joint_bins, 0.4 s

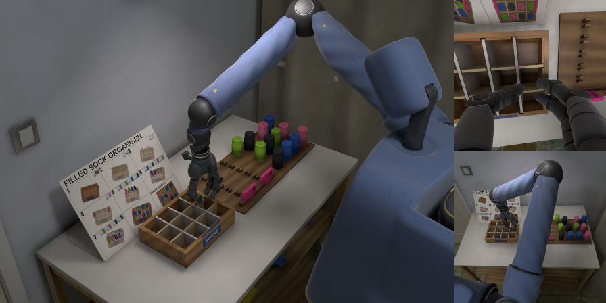R joints 116 5 -125 104 -58 17 -91, 699 66 892, 2 -8 -100, 10 -99 8, 23, tips 0 -23 177, 15 22 178, -15 22 178. Torso joints 647. Base. Camera -331 873 1960, 62 -55 -56, -66 -75 0

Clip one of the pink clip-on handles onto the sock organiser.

125 143 132 137 122 123 175 40 128 128 128 128 128 128 128 128 128 128 128 128 128
